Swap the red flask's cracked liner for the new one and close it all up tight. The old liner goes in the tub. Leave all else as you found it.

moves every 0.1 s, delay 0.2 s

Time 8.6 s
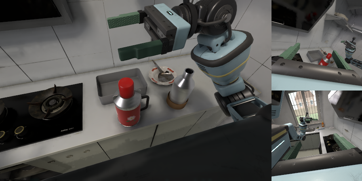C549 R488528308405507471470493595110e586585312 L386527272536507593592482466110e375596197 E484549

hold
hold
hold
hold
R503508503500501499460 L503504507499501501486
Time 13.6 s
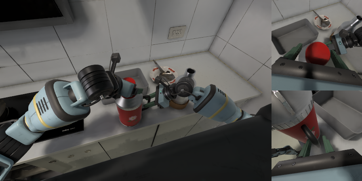C549 R511630340430571512517500599039e608600285 L492594338534571562588500452096e410587274 E484549

R500500499500500500461 L500500500500500500460
L500501501500500500460
R500501500 L500501501500500500460
L500500500500500500460
L500500500500500500460
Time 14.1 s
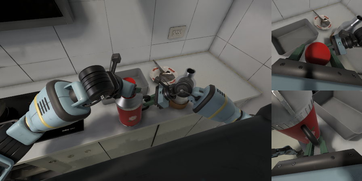C549 R511630340430571512517500599014e608600285 L493594338534571562588500452063e410587274 E484549

L500500500500500500490
L500500500500500500490
L500500500500500500490
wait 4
L500492500
L500483500
L500471501
L499464501
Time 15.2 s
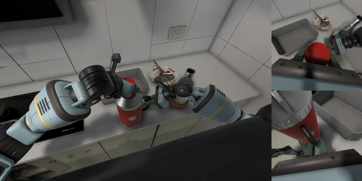C549 R511630340430571512517500599014e608600285 L493592338534571562588500452062e410585276 E484549

L494464502
L486472504500499500500
L472486508
L461498512500498500500
L456506513500498500500
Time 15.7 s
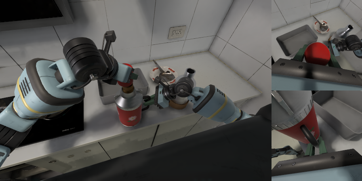C549 R511630340430570512517500599014e608600285 L488575339534570562588500452062e407577279 E484549

L458511512500498500500
L462517511501498500500
L467524510500498500500
L472531509500497500500
L477537507
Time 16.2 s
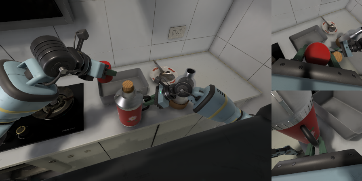C549 R511630340430571512517500599014e609600285 L466581345532570564590500456062e394581268 E484549

L480542506500498500500
L481544506500497500500
L482545505
L482545505500498500500
L481545505500498500500
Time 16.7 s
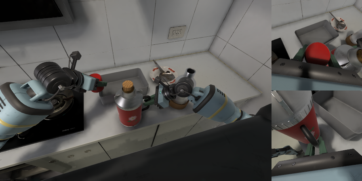C549 R511630340430571512517500599014e608600285 L453603349529571565591500460062e389590257 E484549

L481544506500498500500
L482544506501497500500
L483544505
L484542504500498500500
L485544503
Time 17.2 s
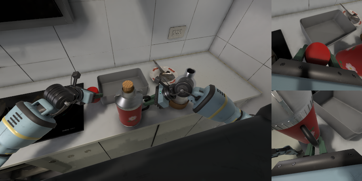C549 R511630340430571512517500599014e608600285 L443628352526570566593500463062e389598249 E484549

R499501501 L491540503
L497530502499499501500
L500518501e504503500
L500515500
L500508501
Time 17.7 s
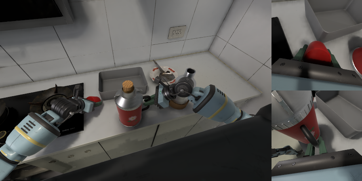C549 R511630340430571512517500599014e608600285 L438646353525571566594500465061e392602247 E484549

L499506499
hold
hold
L499501499496500501500
L499497498492500503500
L498496498489500504500
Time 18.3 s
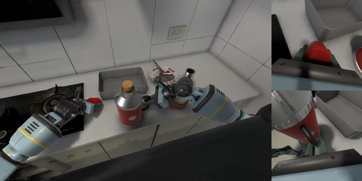C549 R511630340430571512517500599014e608600285 L438648354525570566594500465061e392602248 E484549

L498497498486500505500
L497501497483500507500
L497504496482500507500
L497505496483500507500
L496507496483500507500
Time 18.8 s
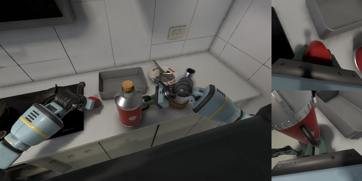C549 R511630340430571512517500599014e608600285 L437648351516589543594500465061e395595258 E484549

L496507497484500507500
L497507497485500506500
L498507498490500504500
L499506499495500502500
L499504499
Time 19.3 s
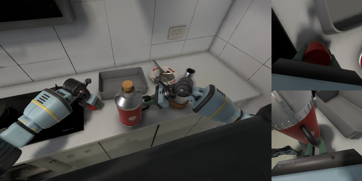C549 R511630340430571512517500599014e608600285 L435652350506598517594500465061e403590269 E484549

L499502500499500500500
hold
hold
hold
hold
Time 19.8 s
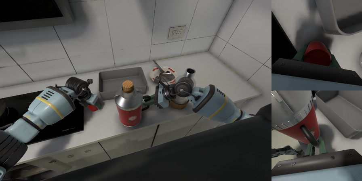C549 R511630340430571512517500599014e608600285 L435653349505599515594500465061e405590270 E484549

L500501500500501500519
hold
hold
hold
L500498500
L500492500
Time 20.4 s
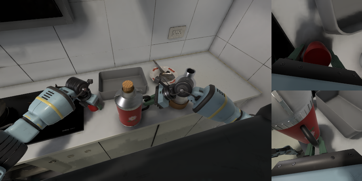C549 R511630340430571512517500599014e608600285 L435653349506599515593500464080e405590270 E484549

L500484500
L500471500
L500460500500500500496
L501454500501500500500
L503453500501500499500
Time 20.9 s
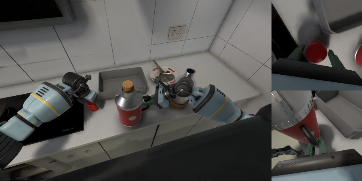C549 R511630340430571512517500599014e608600285 L435638349506599516593500464076e401586270 E484549

L509453499503500499500
L515453497505500498500
L517453497507500497500
L518453497507500497500
L520453497507500497500
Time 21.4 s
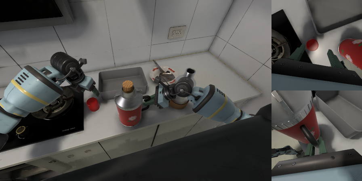C549 R511630340430571512517500599014e608600285 L441614348508597524594500465076e396578272 E484549

L520453497507500497500
L520454496507500497500
L521455496507500497500
L523460493507500497500e507491508
L525465490508500497500
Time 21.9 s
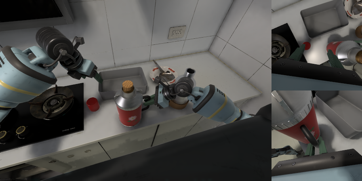C549 R511630340430571512517500599014e608600285 L452588346514592537594500465076e397570276 E484549

L529472486507500497500
L532477483507500497500
L536485478507500497500
L539491475507500497500
L540494474507500497500e515498508
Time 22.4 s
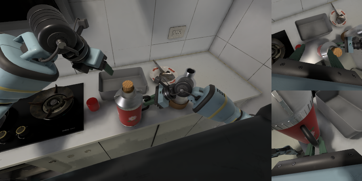C549 R511630340430571512517500599014e608600285 L472572336519584551594500465076e402568279 E484549

L537495476507500497500e512492508
L528496482505500498500e511493506
L517498488503500498500e509498504
L508500495
L502501499
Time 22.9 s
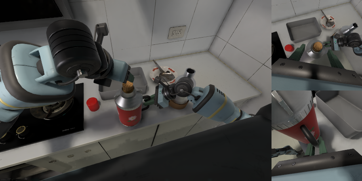C549 R511630340430571512517500599014e608600285 L487570326522578559594500466076e409566283 E484549

hold
hold
hold
L501506504
L502512508
L504519511
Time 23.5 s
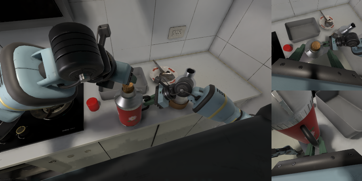C549 R511630340430571512517500599014e608600285 L488572327522578559594500465076e409567283 E484549

L505523513
L505525515
L505524515
L504519511
L503513508500500500460
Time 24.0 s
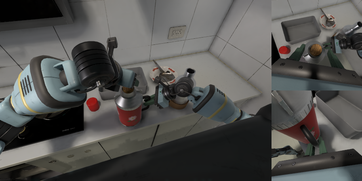C549 R511630340430571512517500599014e608600285 L490584335522578559594500465076e411573282 E484549

L501508505500500500460
L501503502500500500460
L500500500500500500460
L500500500500500500460
L499500500500500500490
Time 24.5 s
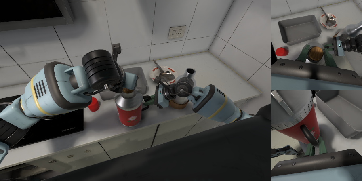C549 R511630340430571512517500599014e608600285 L491587336522578559594500465041e411574282 E484549

L499500500500500500490
L500500500500500500490
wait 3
L500495500
L500490500
L500486501
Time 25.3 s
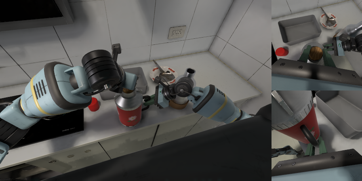C549 R511630340430571512517500599014e608600285 L491586336522578559594500465041e412574282 E484549

L499485501
L495480504
L489476509
L476486519500499500500
L465499528500498500500
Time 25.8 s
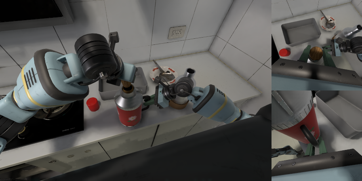C549 R511630340430571512517500599014e608600285 L489576338522578559594500465041e411568284 E484549

L460508532500498500500
L461511531
L462515529500498500500
L463519528
L464524526501498500500
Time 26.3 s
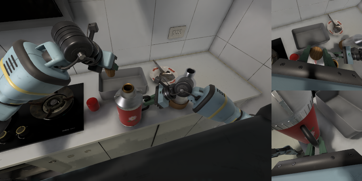C549 R511630340430571512517500599014e608600285 L468580354520578559595500468041e401568279 E484549

L465527525501498500500
L465528525500498500500
L465529525500498500500
L465528525501498500500
L465529524501498500500
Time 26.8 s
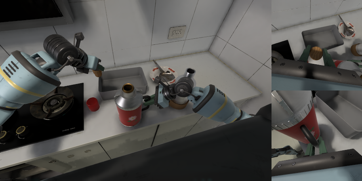C549 R511630340430571512517500599014e608600285 L448595368518578560596500472041e396573274 E484549

L465528524
L466528525500498500500
L469530523
L473532520500498500500
L480537514
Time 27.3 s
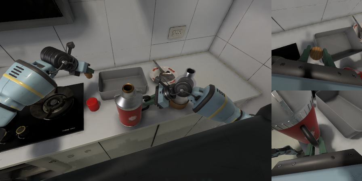C549 R511630340430571512517500599014e608600285 L427613382516578561597500475041e398576274 E484549

L490541508
L497544503
L499544501
L500539500
L500532500
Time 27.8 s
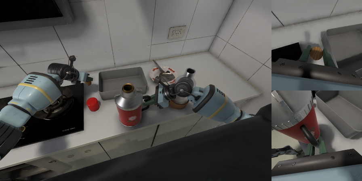C549 R511630340430571512517500599014e608600285 L423633385515578561597500475041e406582275 E484549

L500523501
L500518500
L500510500
hold
L500501500500500500500
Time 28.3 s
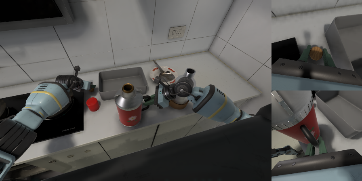C549 R511630340430571512517500599014e608600285 L423645385515578561597500475041e411585276 E484549

hold
hold
L500502500500500500521
hold
L500501500
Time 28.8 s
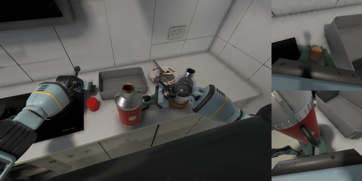C549 R511630340430571512517500599014e608600285 L423645385515578561597500476045e411585276 E484549

hold
L500498500
L500492498
L499483496
L497471494
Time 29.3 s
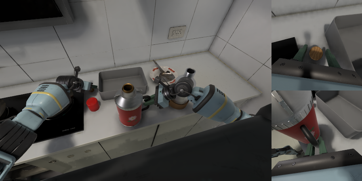C549 R511630340430571512517500599014e608600285 L423643384515578561597500475062e410585275 E484549

L497462492
L498457490
L500458489499501500540
L506462488497504501540
L514466486496507503532
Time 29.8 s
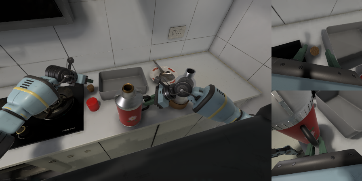C549 R511630340430571512517500599014e608600285 L422624380515578561597500475071e397581271 E484549

L523471482495511506500
L529474480493514507500
L532476479492515507500
L533475479493515507500
L532475478493516507500
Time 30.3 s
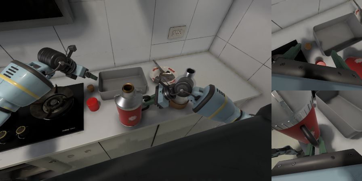C549 R511630340430571512517500599014e608600285 L435607370518585549589506455102e395572273 E484549

L531476478492516507500
L532476479492515508500
L532477479492515508500
L532480478492515507500
L533483477493515507500
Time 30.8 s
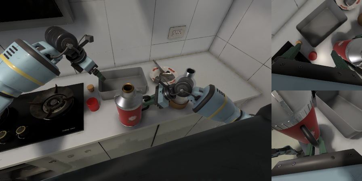C549 R511630340430571512517500599014e608600285 L453594358517594531571510430103e401562280 E484549

L534486477493515507500
L535488477492515507500
L536491476492515507500
L537494475493515508500
L536497475493515508500e528482509
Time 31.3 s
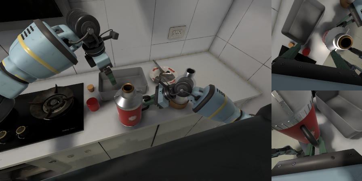C549 R511630340430571512517500599014e608600285 L473586345511599513547506412103e414554287 E484549

L534497476493514507500e526475508
L527497481494511505500e522480505
L519498488496511503500e516484503
L509499494498525501500e507486501
L502501498499540500500
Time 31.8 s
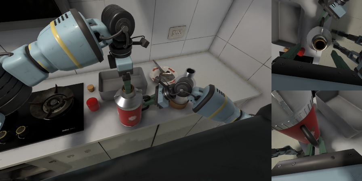C549 R511630340430571512517500599014e608600285 L489584334500600501523500403103e427544291 E484549

L500500500500547500500
L500500501501549500500
L500500501500550499500
L499500501500549499500
L499500500500549500500
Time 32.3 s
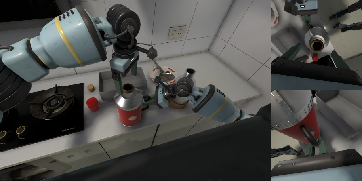C549 R511630340430571512517500599014e608600285 L490584334500600500433500425103e427542291 E484549

L500500500500549500500
L500500500500549500500
L500500500500546500500
L500500500500529500500
hold
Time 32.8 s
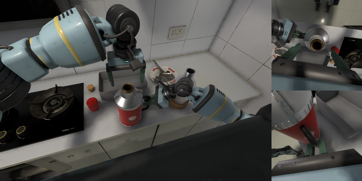C549 R511630340430571512517500599014e608600285 L490584334500600500400500498103e427542291 E484549

hold
hold
L500500500500500500500
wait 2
L500506500
L501513498
L501519497
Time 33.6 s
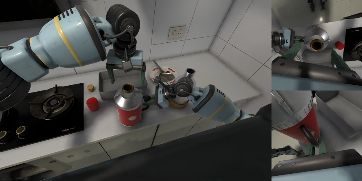C549 R511630340430571512517500599014e608600285 L490585334500600500400500507103e427542291 E484549

L501523498
L501524499
L500522500
L500518500
L499513500500496500500
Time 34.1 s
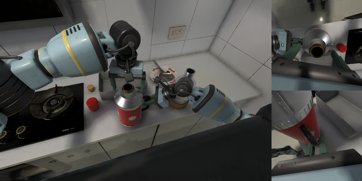C549 R511630340430571512517500599014e608600285 L490597333500600500400500507103e426549291 E484549

L499507500500479500500
L500502501500460500500
L501501500500451500500
L500500502500449500500
L499500502500448500500
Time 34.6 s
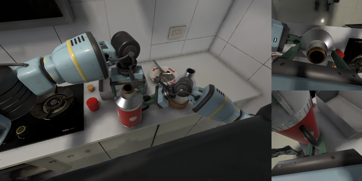C549 R511630341430571511517501599014e608600286 L491601332500600500405500468104e426551291 E484549

L499500501500448500500
L500500500500449501500
L500500500500449501500e501506500
L500499501500449500500
L500499500500450500500
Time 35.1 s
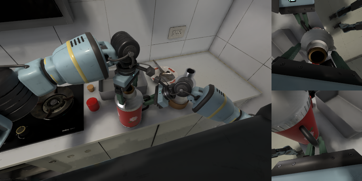C549 R511630340430571512517500599014e608600285 L490600332500600500482500402104e426553291 E484549

L500499500500450500500
L501500500500450500500
L501500500500450500500
L501500500500450500500
L500500500500450500500
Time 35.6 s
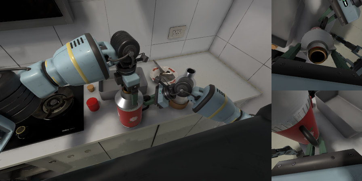C549 R511630340430571512517500598014e608600285 L490600332500600500570500428103e426554290 E484549

L500499500500450500500
L500499501499450500500
L501499501499450500500
L500500500500449501500e503507499
L500500500500449501500
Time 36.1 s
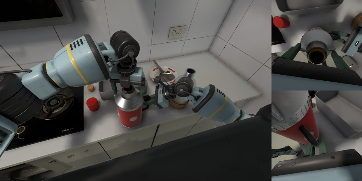C549 R511630340430571512517500598014e608600285 L490600332501600500600499506103e427556290 E484549

L500500500500450500500e501500500
L500500500499450500500e499494501
L499500500499450500500
L499500501500450501500
L500500500500450501500
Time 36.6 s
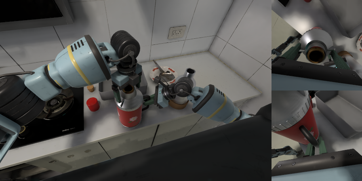C549 R511630340430571512517500598014e608600285 L490600332500600500553500585103e427557290 E484549

L500499500500453500500
L500495500500471500500
L501491500
L501489500
L500490500500504499481
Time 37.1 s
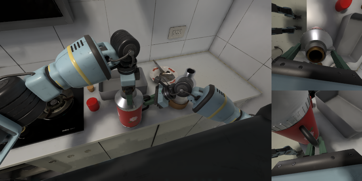C549 R511630340430571512517500598014e608600285 L490598333500600500482500598104e428557290 E484549

L500494500500521500500
L500498500500540500500
L500500499500549500500
L499500500500551500500
L500500500500551500500
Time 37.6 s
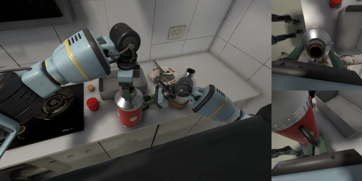C549 R511630340430571512517500598014e608600285 L490595332500600500523500597085e427554290 E484549

L500500500500550500500
L500500500500550500500
L500500500500551499500
L500500500500551499500
L500500500500550500500
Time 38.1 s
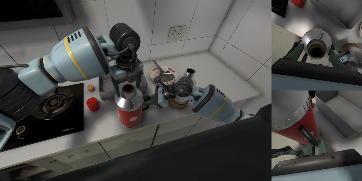C549 R511630340430571512517500598014e608600285 L490595332500600500593500537085e427552291 E484549

L500500500500550500500
L501500500500551499500
L500500500500551499500
L500500500501550500500
L500500500501550500500
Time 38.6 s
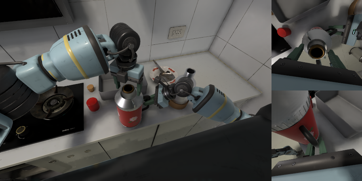C549 R511630340430571512517500598014e608600285 L490595332500600500583500444085e427550291 E484549

L500500500500551500500
L500500500500551500500
L500500500500550499500
L500500500500550500500
L500500500500551500500
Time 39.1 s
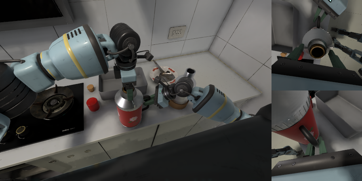C549 R511630340430571512517500598014e608600285 L490595332500600500501500400085e426549291 E484549

L500500500500551500500
L500501500500550500500
L500500500500550500500
L500500500500551499500
L500500500500551499500
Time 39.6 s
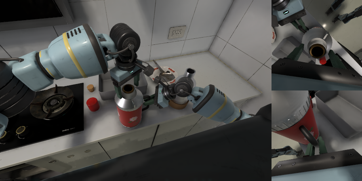C549 R511630340430571512517500598014e608600285 L490595332500600500419500442085e426548291 E484549

L500500500500547500500
L500500500500529500500
L500500500500510500500
hold
hold
